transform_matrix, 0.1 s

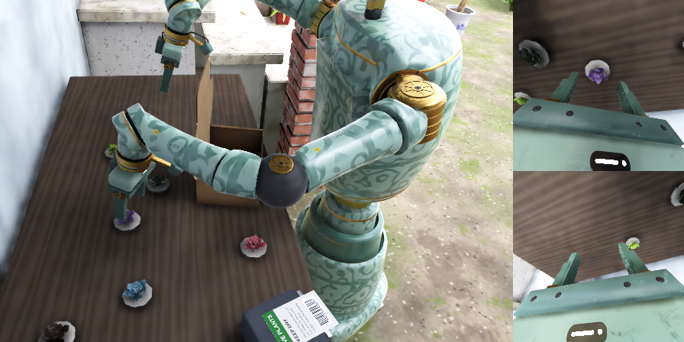R 550 -204 178, 25 -5 -97, 16 99 -1, 72. L 643 167 79, 16 -8 -98, 46 89 0, 72. Base. Camera 544 835 721, -20 -74 -64, -98 19 8
right matrix: -0.955 0.162 0.247 0.550 0.155 0.987 -0.048 -0.204 -0.251 -0.008 -0.968 0.178; gripper: 0.072
left matrix: -0.873 0.458 0.165 0.643 0.451 0.889 -0.081 0.167 -0.183 0.003 -0.983 0.079; gripper: 0.072
base: 0.000 0.000 0.000

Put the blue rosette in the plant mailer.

right matrix: -0.943 0.175 0.282 0.589 0.168 0.985 -0.052 -0.185 -0.287 -0.001 -0.958 0.142
left matrix: -0.873 0.457 0.173 0.650 0.449 0.890 -0.082 0.160 -0.191 0.006 -0.981 0.060
